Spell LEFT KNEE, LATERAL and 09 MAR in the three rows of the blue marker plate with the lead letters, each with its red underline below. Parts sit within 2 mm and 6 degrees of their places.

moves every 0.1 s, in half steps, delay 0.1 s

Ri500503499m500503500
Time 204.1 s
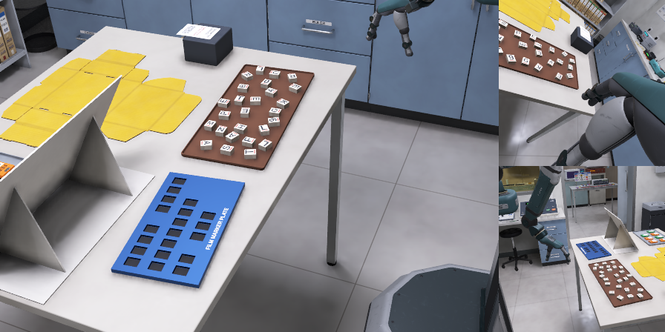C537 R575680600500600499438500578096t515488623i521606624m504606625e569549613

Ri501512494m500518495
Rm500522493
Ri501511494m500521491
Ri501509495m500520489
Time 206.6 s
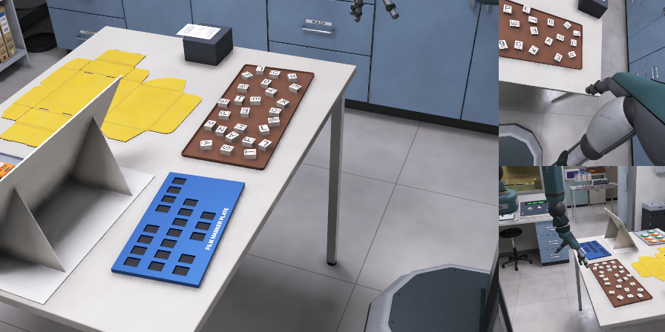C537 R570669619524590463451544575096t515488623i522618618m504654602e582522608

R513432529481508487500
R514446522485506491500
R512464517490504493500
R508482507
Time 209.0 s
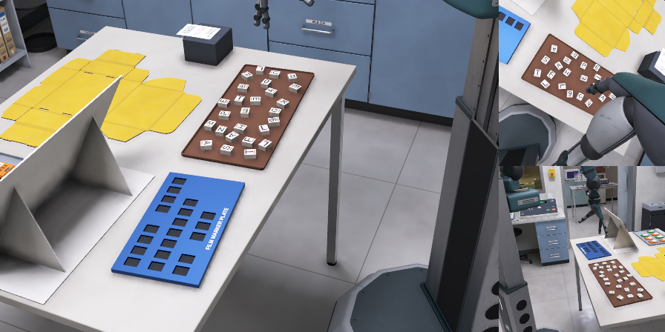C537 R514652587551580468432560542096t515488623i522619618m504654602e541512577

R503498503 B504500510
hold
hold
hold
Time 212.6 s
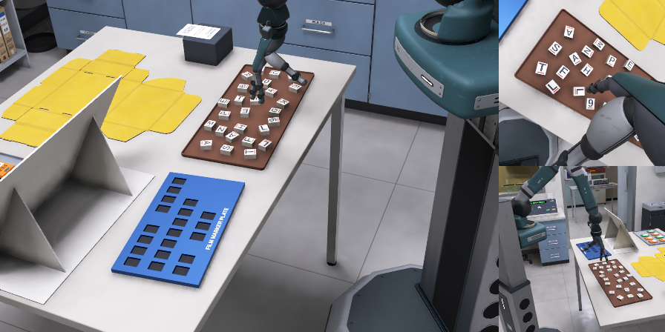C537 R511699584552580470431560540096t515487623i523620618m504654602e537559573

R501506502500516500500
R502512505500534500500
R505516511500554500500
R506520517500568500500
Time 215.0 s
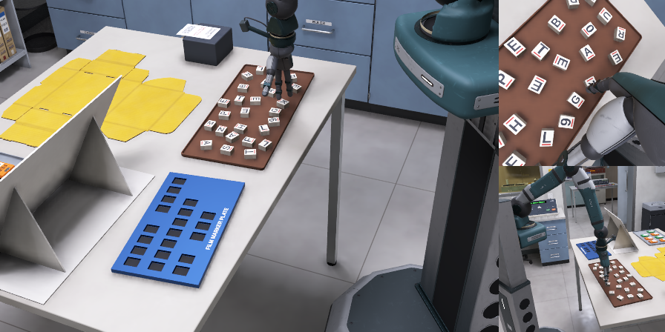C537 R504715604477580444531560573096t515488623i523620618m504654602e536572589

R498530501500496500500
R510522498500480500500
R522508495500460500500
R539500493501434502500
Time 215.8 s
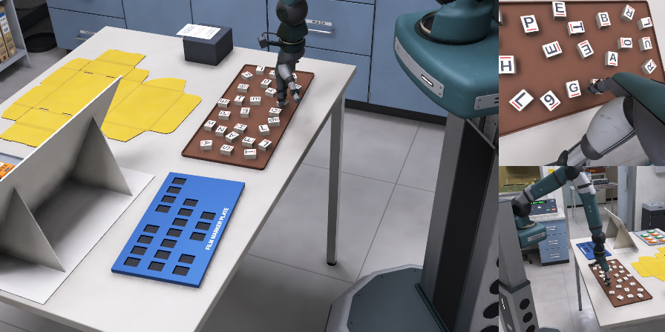C537 R518719604522580444471560575096t515488623i523620618m504654602e537576593

R546500534500398500500
R539500542500398500500
R529500550500398500500
R518500555500398500500
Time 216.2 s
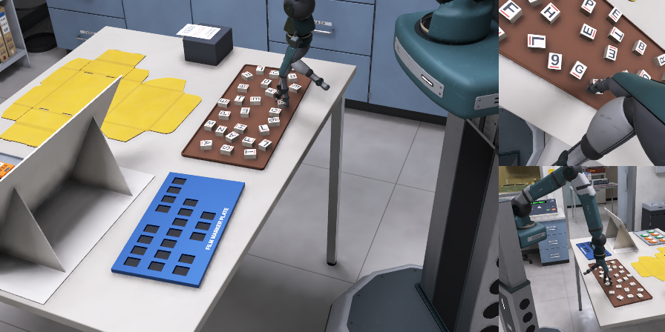C537 R528719613554580475427560534096t515488623i523620618m504654602e541576598

R508500556500398500500
R497500556500398500500
R486500557500398500500
R476500553500398500500
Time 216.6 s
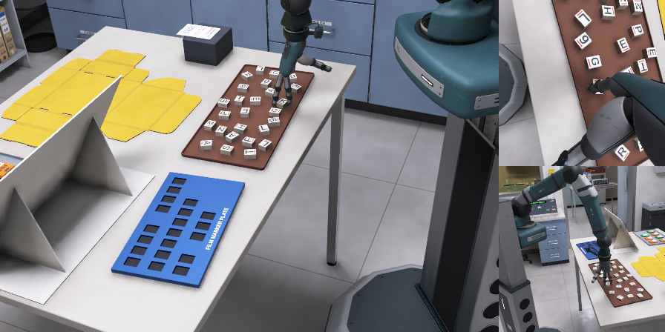C537 R529719627557580520424560474096t515488623i523620618m504654602e543579601

R466498546500398500500
R458498539500396500500
R456496529500406500500
R470480516500440500500
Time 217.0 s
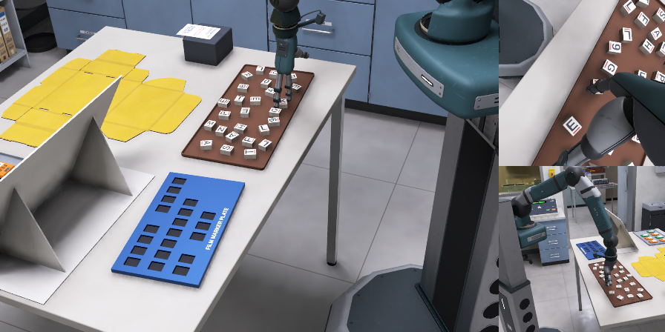C537 R521719638528580553464560429096t515488623i523620618m504654602e541582601

R486464508500478500500
R482468519500488500500
R466480535501482502500
R446492555500472500500
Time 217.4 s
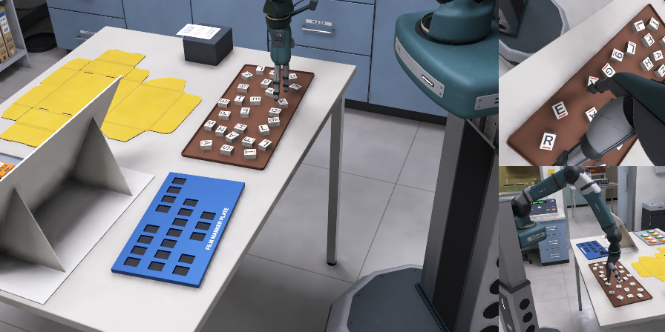C537 R515713642515580558480560422096t515488623i523620618m505654602e541579599

R435498565500466500500
R446504555500472500500
R464508536501482502500
R481506517501490502500
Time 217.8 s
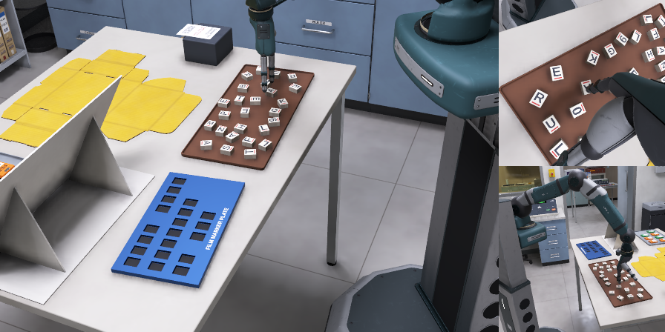C537 R503713654503580560497560420096t515488623i523620618m505654602e538587602

R494502505
hold
hold
R515506500
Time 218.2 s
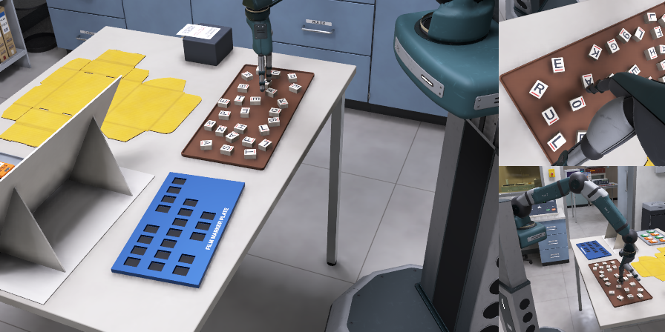C537 R501714656501580560499560420096t515488623i523620618m505654602e537590602

R529514500
R522522501
R511530500500504500500
R510522498500520500500
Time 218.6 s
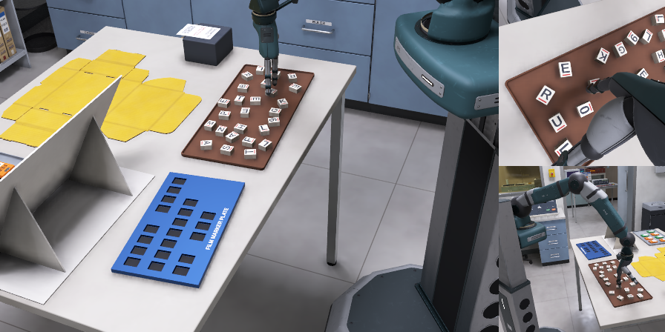C537 R505717656501580560499560420096t515488623i523620618m505654602e539590603

R522508495500542500500
R540500486500570500500
R550498480500592500500
R550500469500602500500
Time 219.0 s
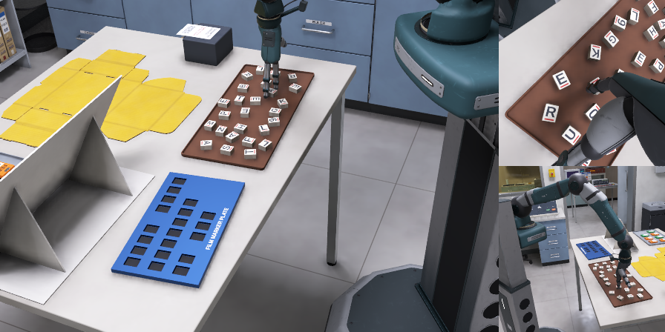C537 R512719654524580555468560427096t515488623i523620618m504654602e540591605

R543500459500606500500
R534500449500608500500
R524496447500598500500
R514478467500562500500
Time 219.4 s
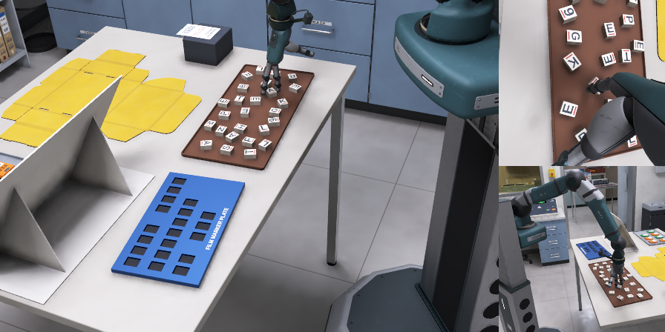C537 R521719645554580527428560465096t515488623i523620618m504654602e543587605

R505464491
R496468515499504498500
R491480533
R486492552500502500500
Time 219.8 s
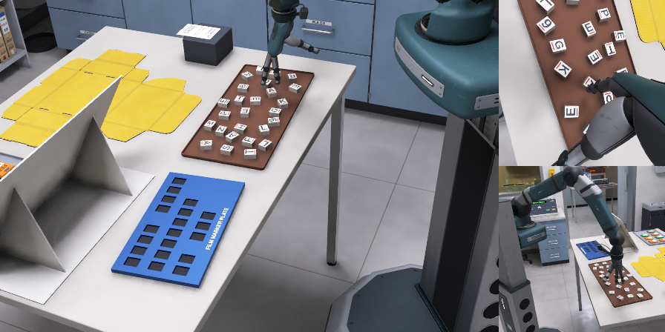C537 R523713642559580511421560486096t515488623i523620618m505654602e544581603

R485498564500504500500
R487504554
R491508537
R496506520
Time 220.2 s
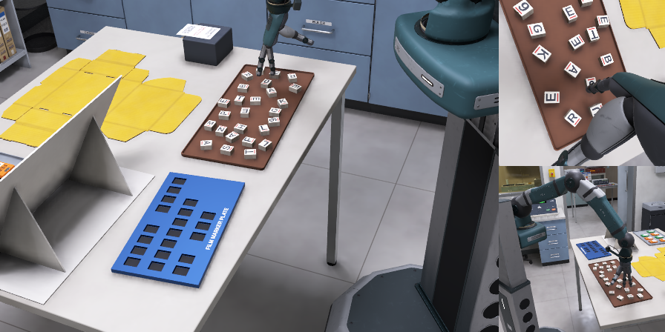C537 R520713653560580509421560487096t515488623i523620618m505654602e545588607

hold
hold
hold
R502506484
R504512474
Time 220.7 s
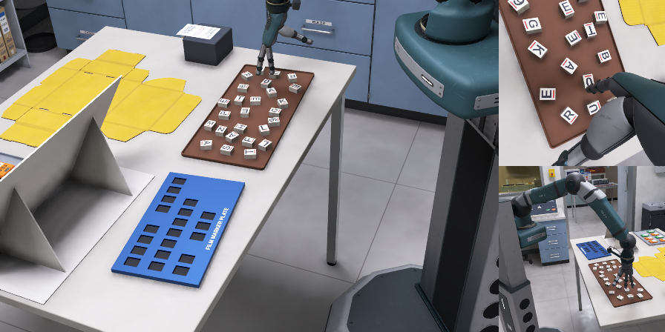C537 R520714655559580510421560487096t515488623i523620618m505654602e545590608

R502522479
R501530493500498500500
R499522507500486500500
R496508520500468500500
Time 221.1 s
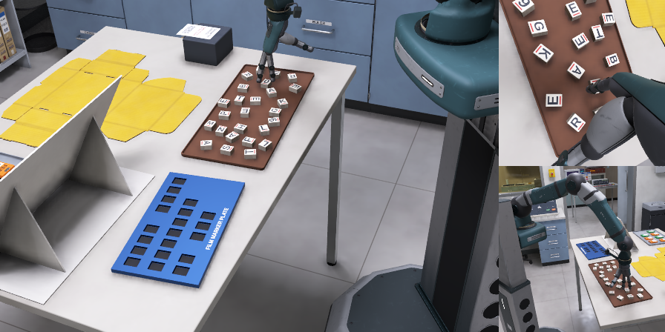C537 R520717651559580510421560487096t515488623i523620618m505654602e544591608

R490500531500446500500
R484500538500428500500
R476500539500420500500
R472496535500424500500
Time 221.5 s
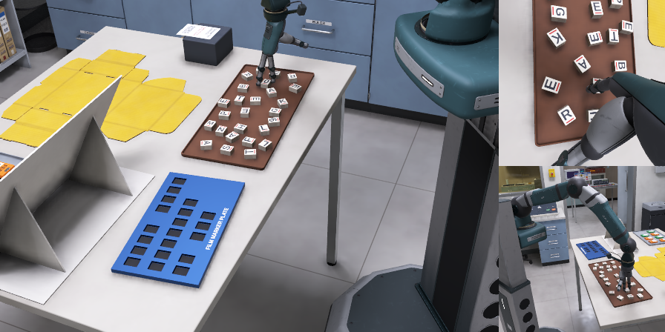C537 R517719658551580531432560458096t515488623i523620618m504654602e543595609

R482480519500452500500
R491464509
R482466515501496502500
R465478529503498501500
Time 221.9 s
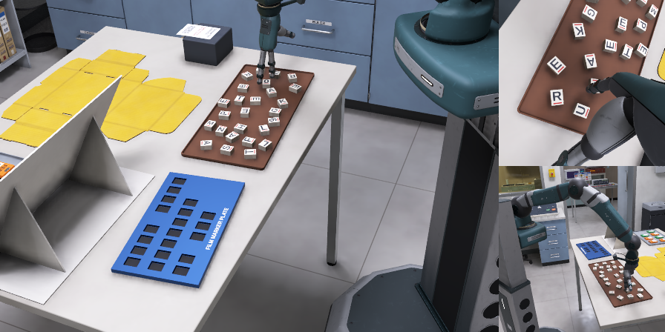C537 R513715664537580548451560437096t515488623i523620618m505654602e543595608

R443492548503498501500
R430498558503496501500
R443506548
R462508533503498503500
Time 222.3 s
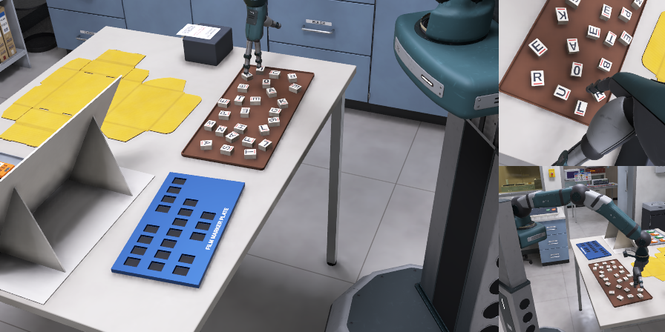C537 R502712673535580549452560436096t515488623i523620618m505654602e540606609

R481506517
hold
R498500501
hold
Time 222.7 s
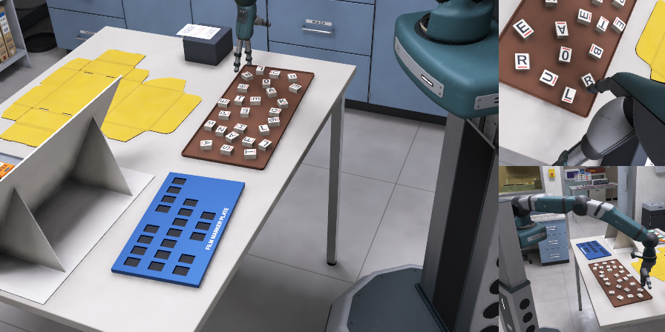C537 R496714678534579551452561436096t515488623i523620618m505654602e539616609

R502500499
R512506492497500497500
R518512487496502495500
R513524490497502497500
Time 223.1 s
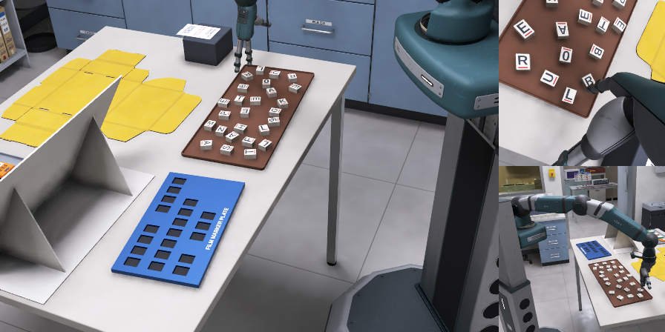C537 R497714677534580550453561436096t515488623i523620618m505654602e539615609

R506530495499504498500
R509522491500518500500
R517506484500538500500
R524498471500566500500
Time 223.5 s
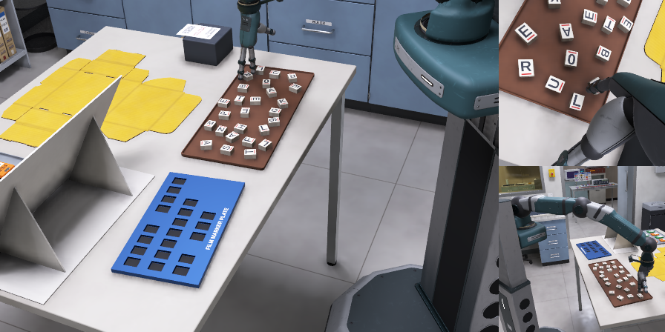C537 R499719676537580547451560437096t515488623i523620618m505654602e539617610

R528498459500588500500
R521500449500596500500
R512500444500598500500
R503500444500598500500
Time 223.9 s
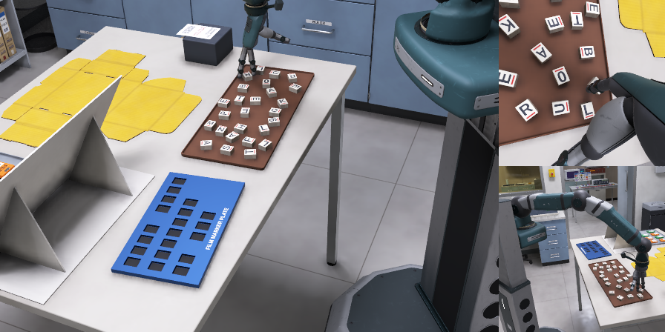C537 R505719667556580522426560470096t515488623i523620618m505654602e540608610

R494500443500598500500
R482500447500598500500
R471498451500600500500
R463500457500600500500
